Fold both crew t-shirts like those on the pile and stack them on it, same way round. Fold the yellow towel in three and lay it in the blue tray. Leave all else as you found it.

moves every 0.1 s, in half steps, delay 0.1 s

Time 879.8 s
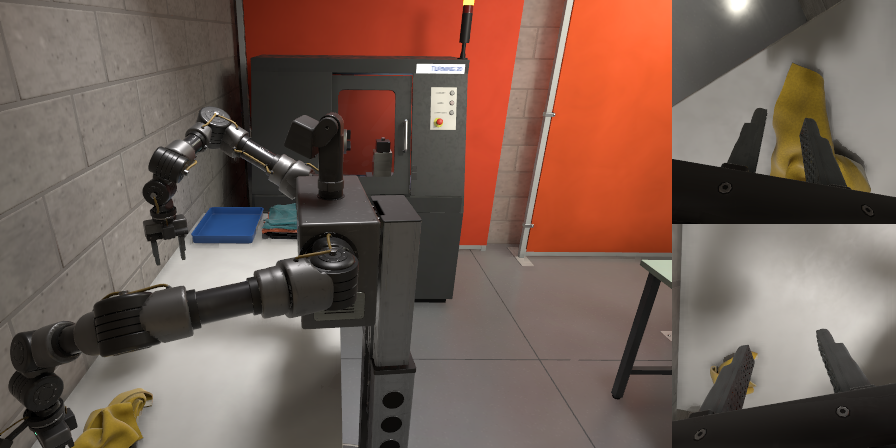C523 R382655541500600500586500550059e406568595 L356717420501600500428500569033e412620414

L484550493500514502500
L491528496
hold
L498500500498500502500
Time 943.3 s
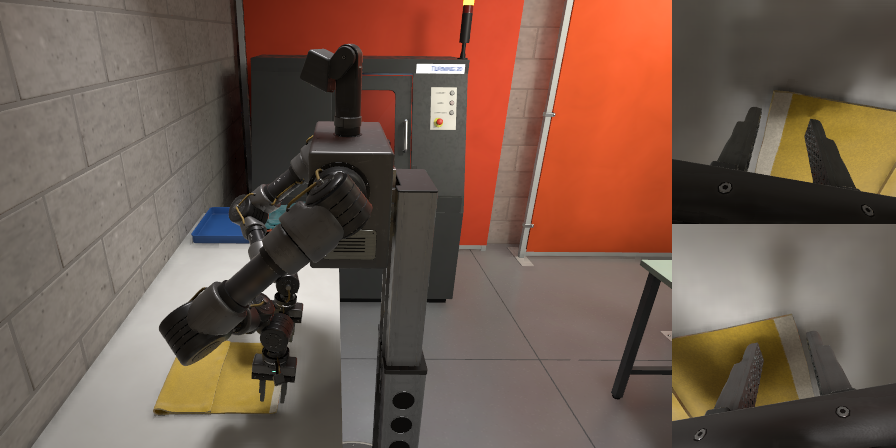C523 R460728545490600500600510500042e430637592 L460728481490600500400490501042e432637433

R500532500e514514510 L498534500
R500518500 L500520500
R500508500
hold
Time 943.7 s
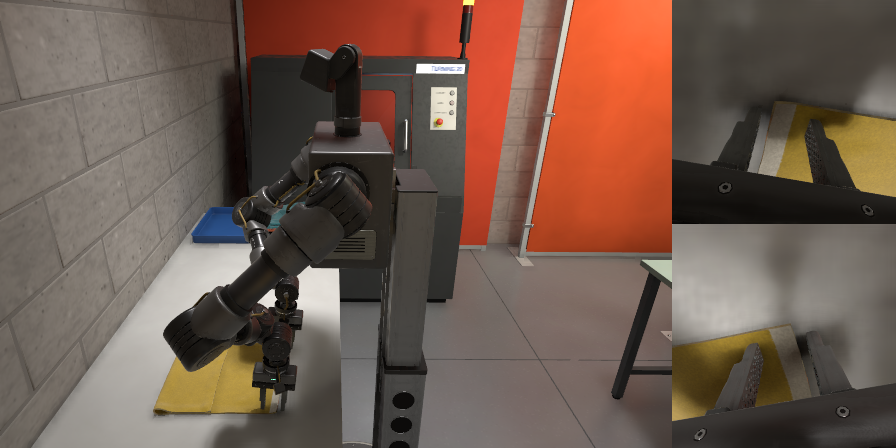C523 R460733545490600500600510500042e432639594 L460734481490600500400490501042e434639432

hold
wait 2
R500502500 L500502500
hold
R500504500 L500504500
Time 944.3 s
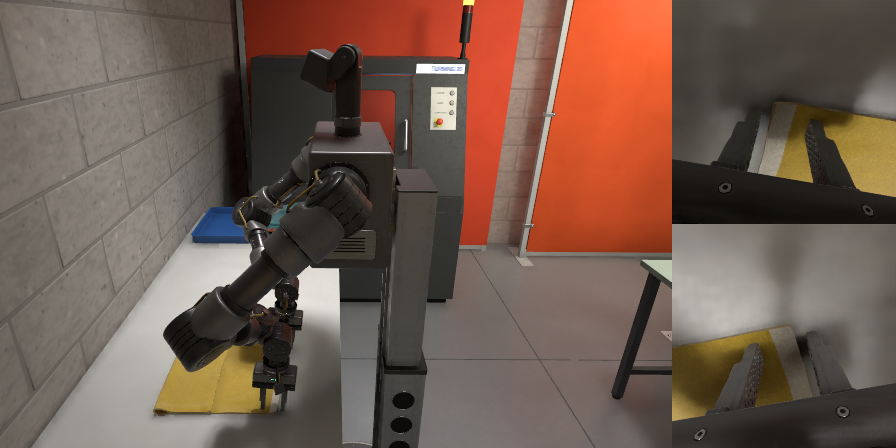C523 R460734545490600500600510500042e433639594 L460734481490600500400490501042e434639431

R500504500
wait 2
R498504500500502500487 L500504500500500500487
R496502501500502502500 L496504501500500502500
R492502501501500506500 L494504499501500504500
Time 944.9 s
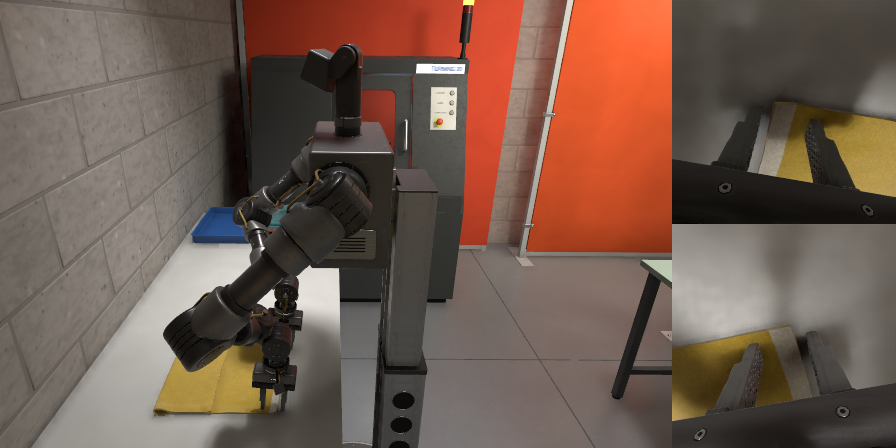C523 R460734545491600500600509499042e433639594 L460734481491600500400491501039e434639431

R490502500501500508500 L488502500500498508500
R490502500501500506500 L487502498500498508500
R490502500
hold
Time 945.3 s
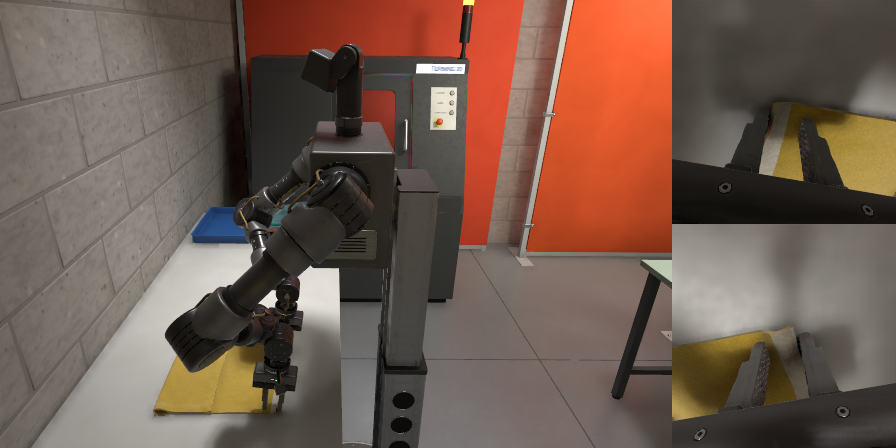C523 R459734546488599500599512500029e433640593 L460734481487599500401487500030e434640431

hold
hold
R494502499501500504490 L490504500501500504490
R492502500499500506490 L488502500499500506490
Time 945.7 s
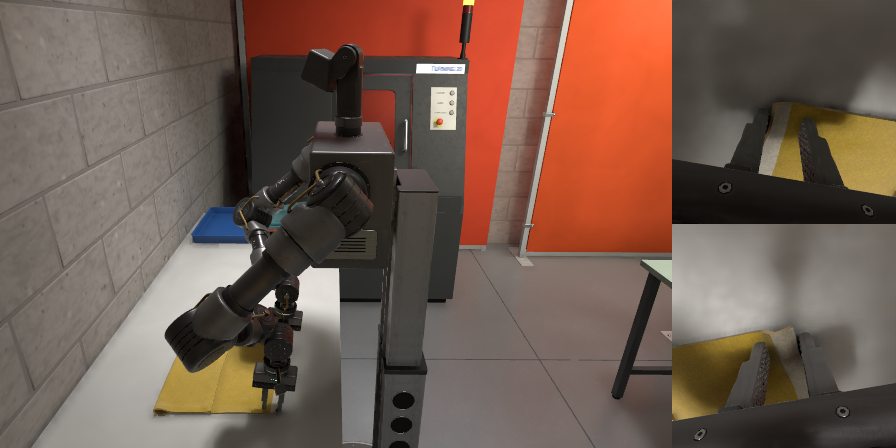C523 R459734546488599500599512499029e433639594 L460734481488599500401488500030e434640431

R488502500500500510490 L482502499500500510490
R486502499498500513500 L480502502500500512490
R484502499501500514500 L484502501500500512500
R487504498 L488502500
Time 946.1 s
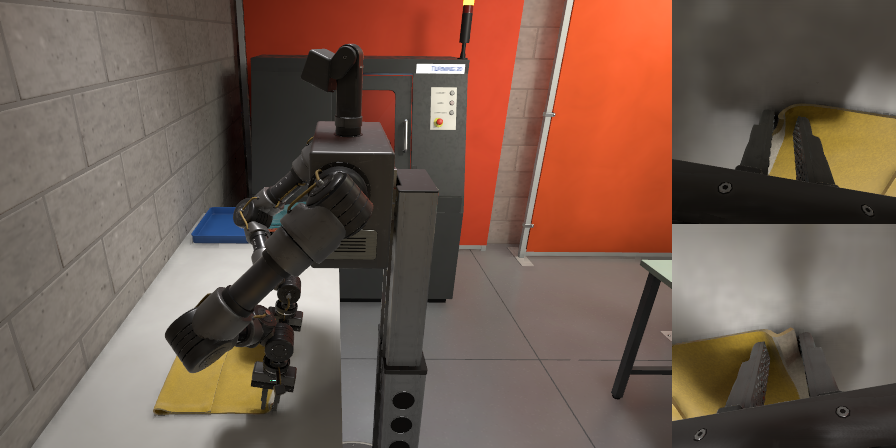C523 R458733546482598500598518500030e433640593 L457733481482598500402482500018e435640431

hold
R496504501498500502497
hold
R496504501500500500497
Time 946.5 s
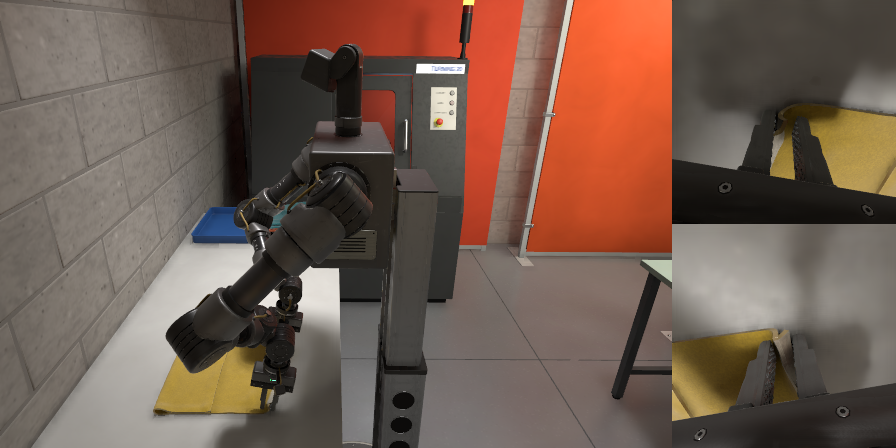C523 R456733545479598500598521500018e434640593 L457733481480598500402480500018e435640431

R496504501500500500500
hold
hold
hold
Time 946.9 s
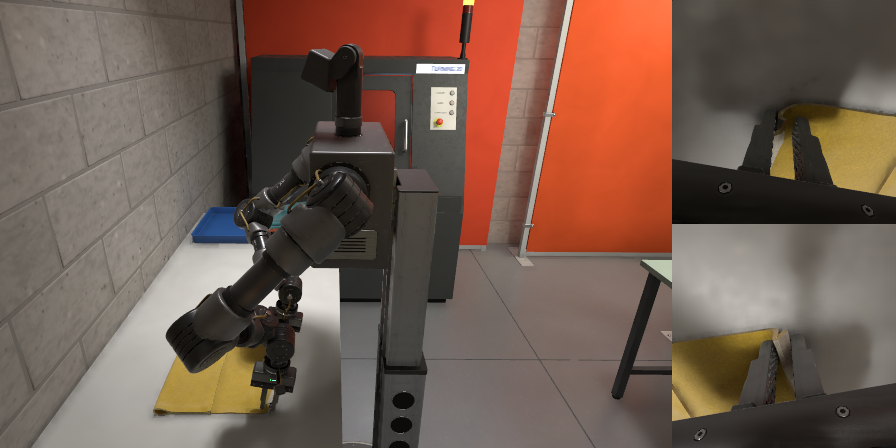C523 R456734546479598500598521500015e433640593 L457733481480598500402480500018e435640431

R498502500500500500492 L494502499498500502491
R498502500500500500492 L494502499498500502491
L496502501500500502491
hold
